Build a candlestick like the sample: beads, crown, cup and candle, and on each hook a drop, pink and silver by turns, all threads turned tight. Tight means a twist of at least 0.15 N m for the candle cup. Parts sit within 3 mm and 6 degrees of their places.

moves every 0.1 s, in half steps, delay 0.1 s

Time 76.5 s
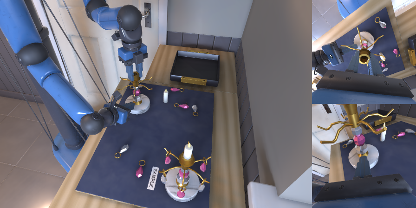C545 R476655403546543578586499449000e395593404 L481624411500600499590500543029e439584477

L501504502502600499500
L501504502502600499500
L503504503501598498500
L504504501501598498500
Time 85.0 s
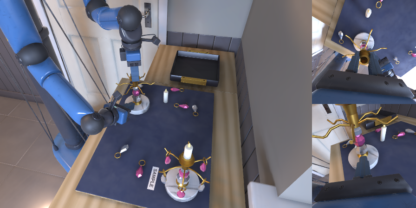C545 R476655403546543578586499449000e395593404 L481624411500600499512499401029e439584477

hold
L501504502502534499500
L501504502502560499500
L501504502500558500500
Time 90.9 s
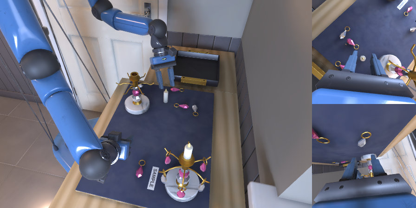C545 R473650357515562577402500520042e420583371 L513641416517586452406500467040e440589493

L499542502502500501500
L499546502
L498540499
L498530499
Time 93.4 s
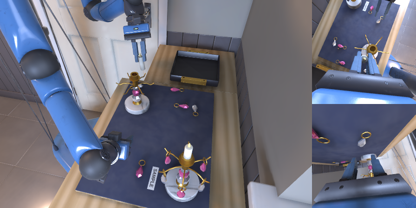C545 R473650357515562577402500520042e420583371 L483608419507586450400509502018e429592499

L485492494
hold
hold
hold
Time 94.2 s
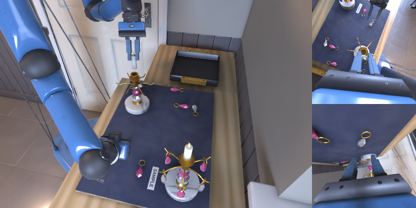C545 R473650357515562577402500520042e420583371 L480607413500587451400500500018e432591495

L499512481
L500516494
L499518502
L499518502
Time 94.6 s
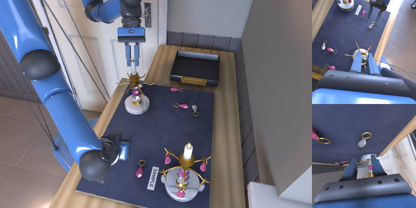C545 R473650357515562577402500520042e420583371 L480610409500587450400501500018e431591494

L500520500499500502500
L500518500499500502522
hold
L498502499
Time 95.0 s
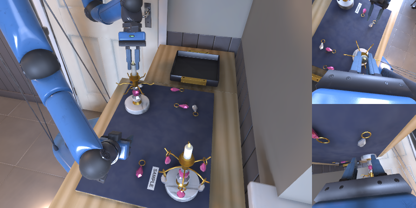C545 R473650357515562577402500520042e420583371 L480614410500587450400500500018e431591495

hold
hold
hold
hold
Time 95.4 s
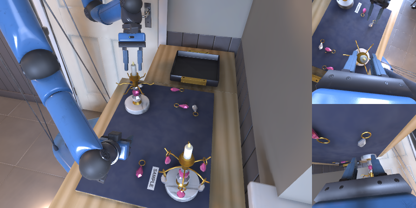C545 R473650357515562577402500520042e420583371 L480614410500587450400500500040e431591495

hold
L501476513
L501454529501504496500
L505460553503518482500
L507482570505536464500
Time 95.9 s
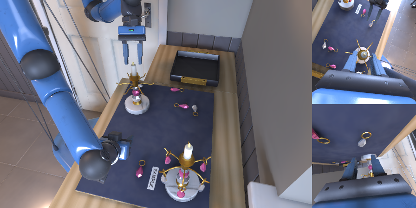C545 R473650357515562577402500520042e420583371 L480608414501587450400503503040e431591496

L508524574514554448500
L505562569524566438500
L501584560535572437500
L500590549544576441500
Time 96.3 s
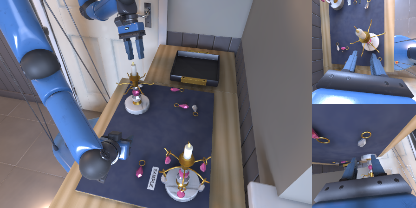C545 R473650357515562577402500520042e420583371 L481618431519590461425539553040e419593509

L502592540549576447500
L505590534550576449500
L506590531551576453500
L507586527552572458500
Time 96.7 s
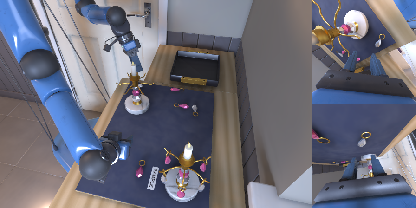C545 R473650357515562577402500520042e420583371 L482639439537590479484528595040e414593516

L507572522548560467500
L504554516537544477500
L502528507520524489500
L501508502507508498500
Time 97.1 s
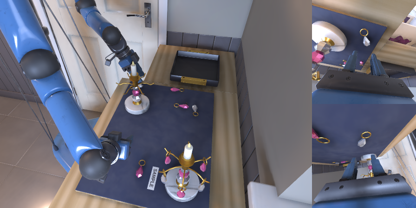C545 R473650357515562577402500520042e420583371 L484651442549587489521501598040e414593517

hold
hold
L500516500498500499500
L502532501
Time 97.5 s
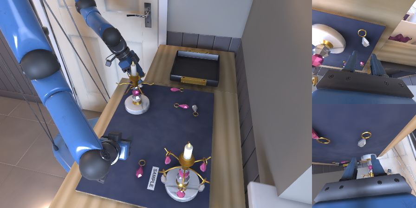C545 R473650357515562577402500520042e420583371 L484652442549587489522500598040e414593517

L502536501500502500500
L502534499
L500528500
L500520500498500499460
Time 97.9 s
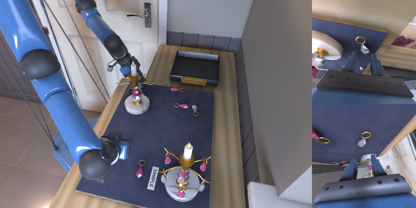C545 R473650357515562577402500520042e420583371 L484660442548587489522500597040e414593516

hold
L500502500
hold
hold
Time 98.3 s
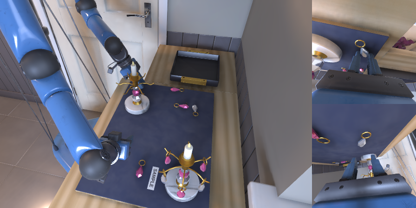C545 R473650357515562577402500520042e420583371 L484661442549586488522501597024e414593516

hold
L500496500
L500474500
L502450501493494502500
L512450501465472514500
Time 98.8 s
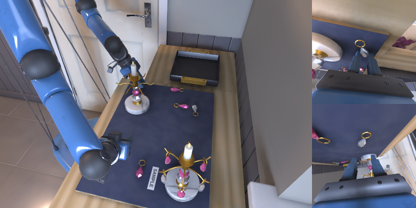C545 R473650357515562577402500520042e420583371 L484657442548587487522502598024e414593517

L523462500439450528500
L527470499428440537500
L528474497429440542500
L522480495436450545500
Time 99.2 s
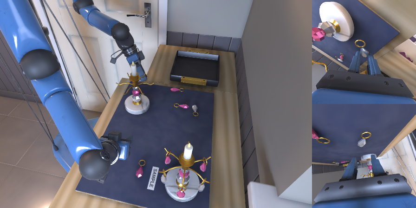C545 R473650357515562577402500520042e420583371 L489649442538586465481545587024e409593518

L517482490446464548500
L512484485455478546500
L506488483464490544500
L503490480469500541500
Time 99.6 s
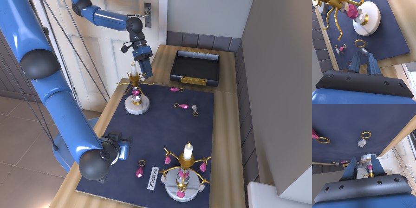C545 R473650357515562577402500520042e420583371 L493645440520578440443559557024e412593513

L501490480471506538500
L499490479472510536500
L499490479474512535500
L499490479475512533500
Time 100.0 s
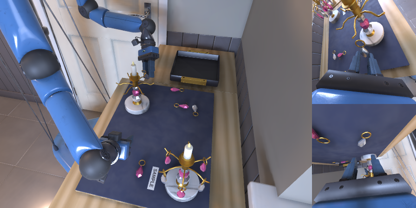C545 R473650357515562577402500520042e420583371 L493643435496565424429552548024e423593508

L499490481475512531500
L498490485478510527500
L499490487482508520500
L500494494491504510500
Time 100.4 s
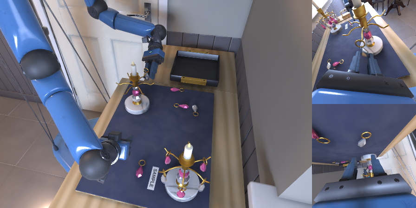C545 R473650357515562577402500520042e420583371 L493641431477548415422544546024e434592505

hold
hold
L498500499500500500500
hold
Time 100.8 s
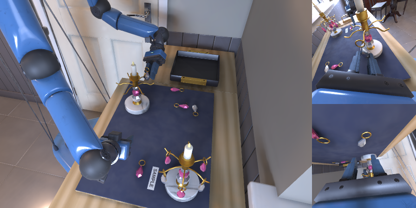C545 R473650357515562577402500520042e420583371 L493641431475545414422543545024e435592505

L499504498
L494512490502502501500
L490516483
L489516480
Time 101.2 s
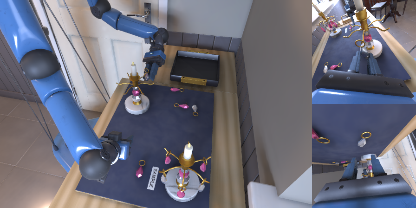C545 R473650357515562577402500520042e420583371 L492643429474545415422542546024e435591504

L488514482
L491514487
L492512490
L496508493
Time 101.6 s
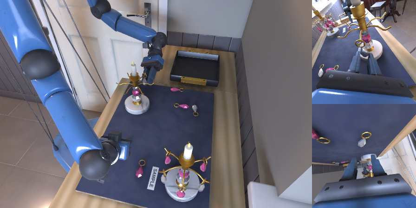C545 R473650357515562577402500520042e420583371 L490646426474545415422542546024e435591503

L497506495
hold
L500500500500500500514
hold
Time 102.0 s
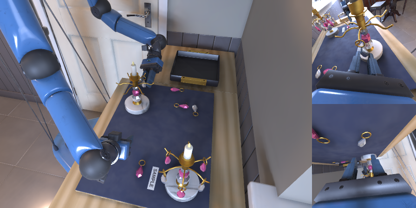C545 R473650357515562577402500520042e420583371 L489647425474545415422542546024e436591503

hold
hold
hold
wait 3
L509488523499502496500
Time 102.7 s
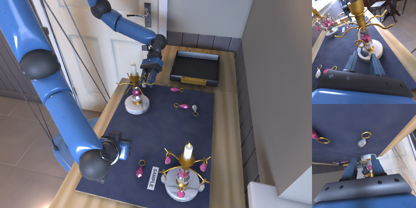C545 R473650357515562577402500520042e420583371 L489647425474545415422542546038e436591503

L516480541499508487504
L523486539500522461500
L527496524499538434500
L526502511500548421500
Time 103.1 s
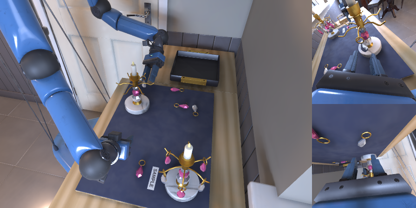C545 R473650357515562577402500520042e420583371 L493644432474551418439557554038e436591504

L524506504502552422500
L524508502503554424500
L524510502502558428500
L524508502504562431500
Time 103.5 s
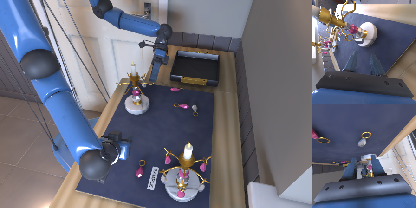C545 R473650357515562577402500520042e420583371 L499646433478566428505574567042e439590502

L522508502505564433500
L522508502505566435500
L524508502505570439500
L524508502507574442500
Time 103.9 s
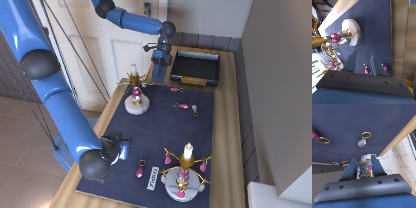C545 R473650357515562577402500520042e420583371 L504648433482579441568553550042e443589499

L526508505508574444500
L524506504509576449500
L524506504510580453500
L524506502512582455500
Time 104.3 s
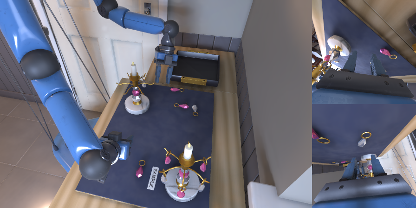C545 R473650357515562577402500520042e420583371 L509649434486588454597521509042e446588496

L524506502513582458500
L522506504513584464500
L524504504515586467500
L524504504516588471500
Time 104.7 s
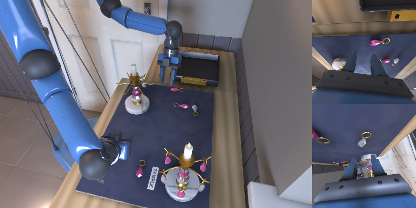C545 R473650357515562577402500520042e420583371 L515651435491596473581491442042e452584490

L524506504519588474500
L526504505518588478500
L524504504519586482500
L520504503518574488500
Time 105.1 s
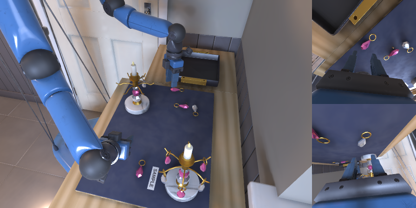C545 R473650357515562577402500520042e420583371 L520652436497599491526492404042e457580484

L514502502514558493500
L508500502507532496500
hold
L499498502500500500500
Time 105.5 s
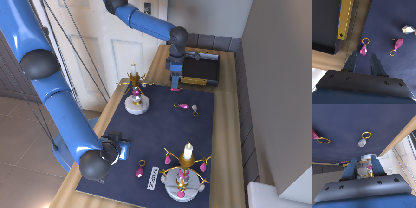C545 R473650357515562577402500520042e420583371 L523653436500600500490500400042e459578481

L500498500
hold
R500502500
R498516499
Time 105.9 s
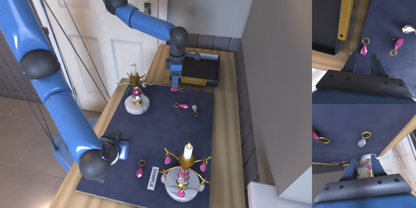C545 R473650357515562577402500520042e420583371 L523653436500600500490500400042e459578481

R498532501500498500500
R498536501
R499534502498498499500
R500528500498498499500
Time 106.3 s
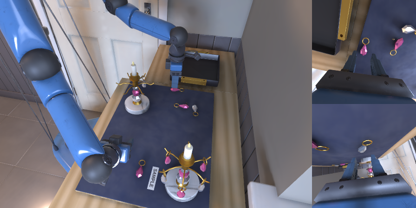C545 R473656358515561578402500519042e423580367 L523653436500600500491500400042e459578481

R500522500500498500460
R500510500500500500460
R500502500500500500460
hold
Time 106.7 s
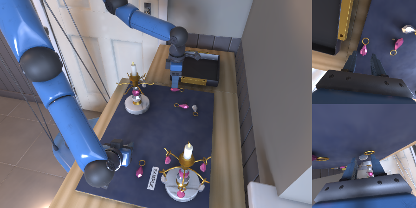C545 R473660358514562578402500518042e425577364 L523653436500600500491500400042e459578481

hold
R500500500500500500474
R500496500
R500474500499502502500
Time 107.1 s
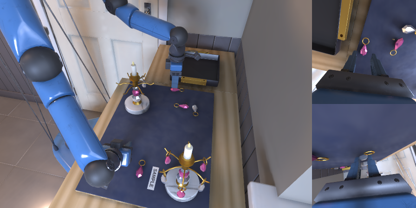C545 R473660357514562578402500518024e425577364 L523653436500600500491500400042e459578481

R500452506500506506500
R510450523504524532500
R520462540507544560500
R527474546508552572500
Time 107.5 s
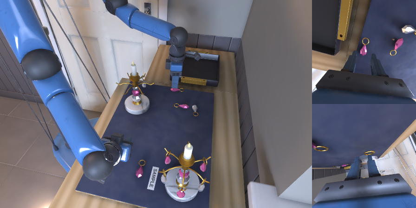C545 R474651360513563576406483530024e420584374 L523653436500600500491500400042e459578481

R529482547507556576500
R527486546505558576500
R527486546504558573500
R525486546504558573500
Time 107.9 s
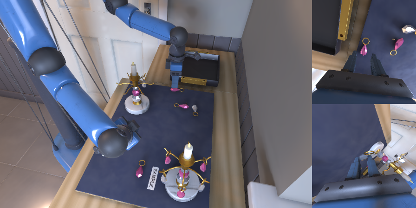C545 R481648371508567574449439561024e420586381 L523653436500600500491500400042e459578481

R527484546504560573500
R527484546502562573500
R527486546500562572500
R525486546500562572500
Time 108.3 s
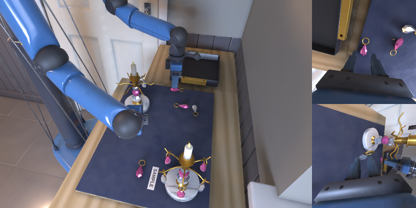C545 R487644381504569572518429568024e422587386 L523653436500600500491500400042e459578481

R526484544499560568500
R521486537497552557500
R517490529499540545500
R508494517500524525500
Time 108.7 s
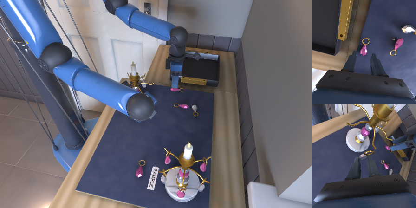C545 R491642389500572570569449552024e423587388 L523653436500600500491500400042e459578481

R503498505500508508500
hold
hold
R494506507
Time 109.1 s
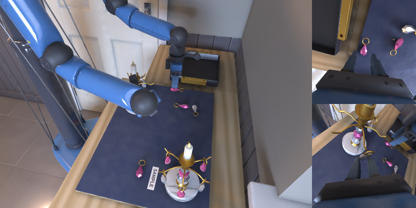C545 R493641391499572570579458545024e424587389 L523653436500600500491500400042e459578481

R490514514
R489516518
R489514518
R490514514
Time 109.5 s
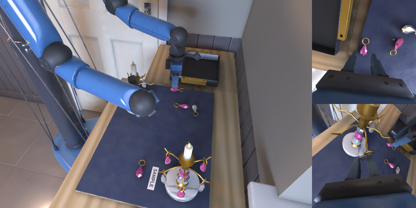C545 R491644394499572570579458545024e422588391 L523653436500600500491500400042e459578481

R493512511
R496510507
R497508505
hold
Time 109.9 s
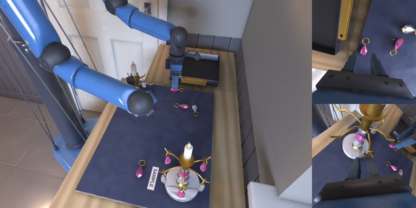C545 R489647396499572570579458545024e420588391 L523653436500600500491500400042e459578481

R499500502500500500514
hold
hold
hold
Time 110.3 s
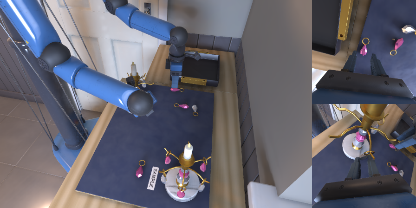C545 R489647397499572570579458545026e420589392 L523653436500600500491500400042e459578481

hold
hold
hold
hold
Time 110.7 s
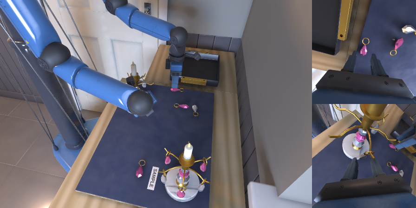C545 R489647397499572570579458545038e420589392 L523653436500600500491500400042e459578481

hold
R501482482
R505466464496502501504
R522478464479506501500
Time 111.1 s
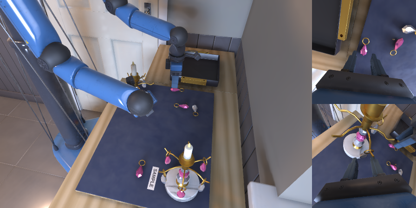C545 R490643393499573569579458545038e421588390 L523653436500600500491500400042e459578481

R534500472464508503500
R527510468459512508500
R514512454456518511500
R498512435455522513500
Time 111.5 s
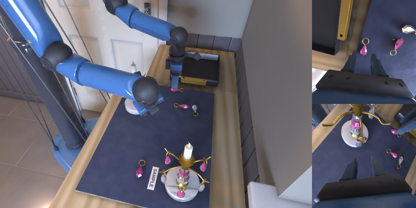C545 R495645385500590544585477547042e423588392 L523653436500600500491500400042e459578481

R487508422455526513500
R483508415456530511500
R484508411454530509500
R484510409454532509500
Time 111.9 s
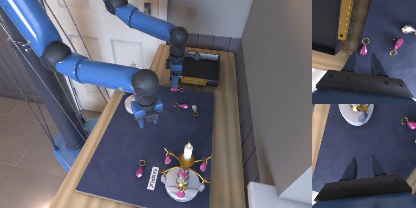C545 R492647366498599512595498531042e421589393 L523653436500600500491500400042e459578481

R484512409455534507500
R485512407454534502500
R485510407452534500500
R484508409453534498500
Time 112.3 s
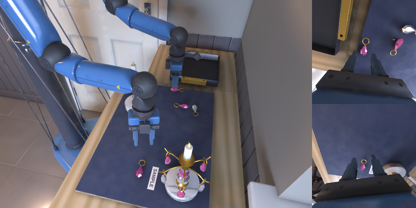C545 R489649346494598479600507505042e420589393 L523653436500600500491500400042e459578481

R486508412454532494500
R489506425460526494500
R490504442469520494500
R496502468483510495500
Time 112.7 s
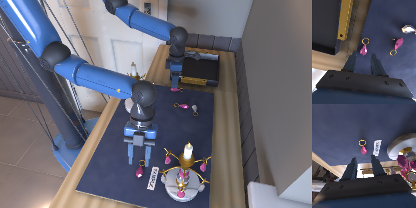C545 R487650331491589455599502485042e421589392 L523653436500600500491500400042e459578481

R498502491494502498500
hold
hold
L499516502
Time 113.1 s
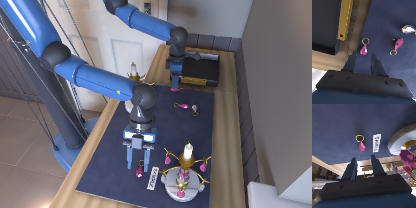C545 R487651328491587451598500482042e421588392 L523653436500600500491500400042e459578481

L499534502500498500500
L500538500
L500534500
L500528500
